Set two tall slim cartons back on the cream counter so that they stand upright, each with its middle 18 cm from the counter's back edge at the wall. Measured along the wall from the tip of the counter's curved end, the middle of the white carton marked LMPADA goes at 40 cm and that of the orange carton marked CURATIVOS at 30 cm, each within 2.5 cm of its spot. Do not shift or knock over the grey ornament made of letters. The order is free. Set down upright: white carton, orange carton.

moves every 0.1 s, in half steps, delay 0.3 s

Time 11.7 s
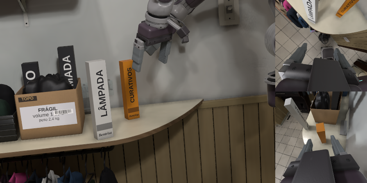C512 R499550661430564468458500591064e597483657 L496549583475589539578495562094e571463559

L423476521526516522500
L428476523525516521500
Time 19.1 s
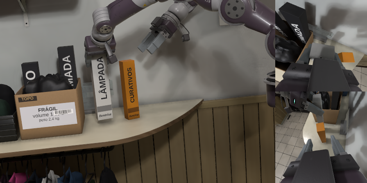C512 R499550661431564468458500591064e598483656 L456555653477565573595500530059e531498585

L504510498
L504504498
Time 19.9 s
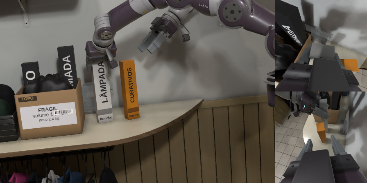C512 R499550661431564468458500591064e598483657 L456559657477564573595500530059e530501587

L504496500
hold
hold
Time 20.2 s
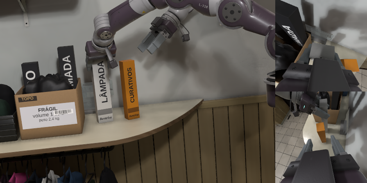C512 R499550661431564468458500591064e598483657 L456559657477564573595500530059e530501587

hold
L504496500500500500524
L504498500
hold
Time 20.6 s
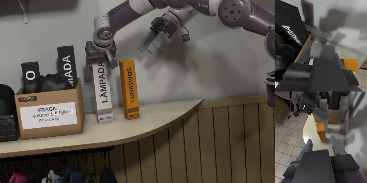C512 R499550661431564468458500591064e598483656 L456559657477564573595500530059e530501587

hold
hold
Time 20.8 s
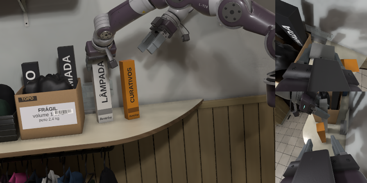C512 R499550661431564468458500591064e598483656 L456558657477564573595500530083e530501587

L506494494
L509488486
L512478475
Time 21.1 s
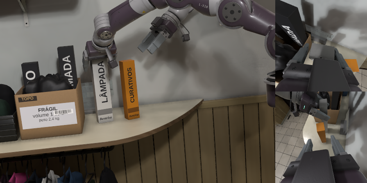C512 R499550661431564468458500591064e598483656 L456559657477564573595500530083e530501587

L517470464
L522456452
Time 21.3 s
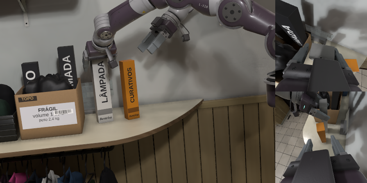C512 R499550661431564468458500591064e598483656 L456558656477564573595500530083e531499586

L524444439
L525438437
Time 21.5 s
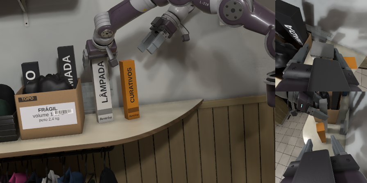C512 R499550661431564468458500591064e598483656 L457556653477564573595500531083e532496584

L524442439
L519454451
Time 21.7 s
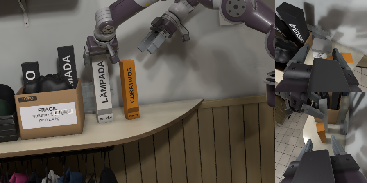C512 R499550661431564467458500591064e598483656 L459551648476564573595500531083e535490580

L513468466
L508482482
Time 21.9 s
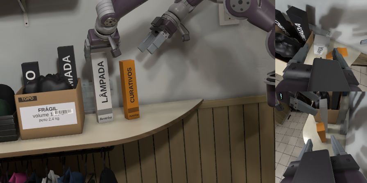C512 R499550661431564467458500591064e598483657 L461545641476564573595500531083e538485576

L506492494
hold
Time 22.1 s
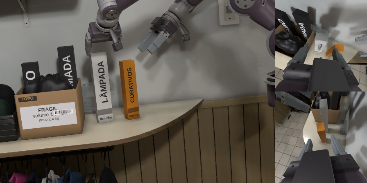C512 R499550661431564468458500591064e598483657 L463541636476564573595500531083e540482574

hold
hold
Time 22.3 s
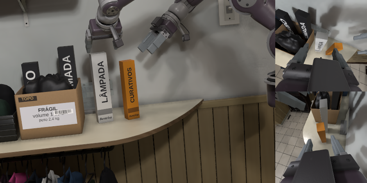C512 R499550661431564468458500591064e598483657 L463539635477564573595500531083e541482574

hold
hold
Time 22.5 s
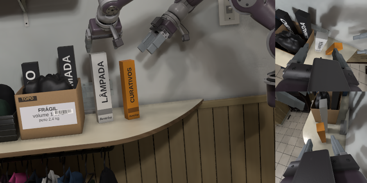C512 R499550661431564468458500591064e598483657 L463539635477564573595500530083e541482574

hold
hold
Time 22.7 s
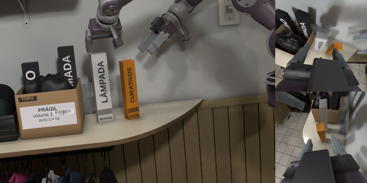C512 R499550661431564468458500591064e598483657 L463539635477564573595500530083e541482574

hold
hold
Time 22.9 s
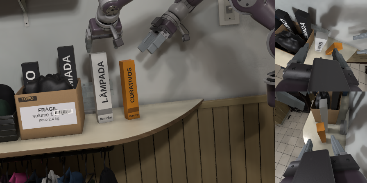C512 R499550661431564468458500591064e598483657 L463539635477564573595500530083e541482574

hold
hold
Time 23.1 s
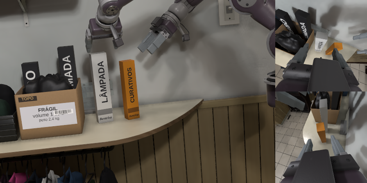C512 R499550661431564468458500591064e598483657 L463539635477564573595500530083e541482574

hold
hold
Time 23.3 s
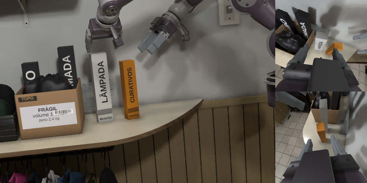C512 R499550661431564468458500591064e598483657 L463539635477564573595500530083e541482574

done
